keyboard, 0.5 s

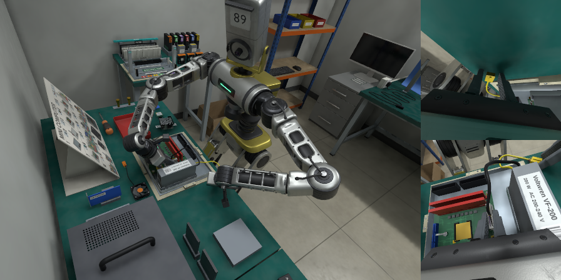R -77 727 696, 57 74 36, 53 0 -85, 11. L 136 760 622, 5 85 52, -100 0 9, 33. Base. Camera 777, 8 64 76, 99 -13 0

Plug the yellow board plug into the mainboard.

R> z15 L> x33
